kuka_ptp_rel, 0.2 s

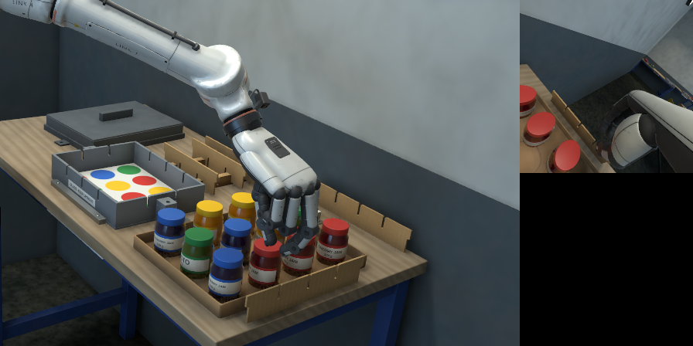R joints 32 23 86 -43 46 37, 629 -426 130, 1 -5 -100, 46 -89 4, 16, tips 22 47 175, 33 83 178, 9 84 177, -14 57 93, -30 55 84. Torso joints 401. Base. Camera 9 -1335 690, 49 79 -38, 87 -48 12

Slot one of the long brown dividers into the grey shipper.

PTP_REL {A1 -3.50, A2 7.93, A3 -10.48, A4 -6.38, A5 8.90, A6 6.85}
GRIP(15.3)
SET_thumb({thumb_x -0.2, thumb_y 4.7, thumb_z -0.7})
SET_index({index_x -0.4, index_y -1.1, index_z -1.0})
SET_middle({middle_x 0.0, middle_y -1.9, middle_z -0.7})
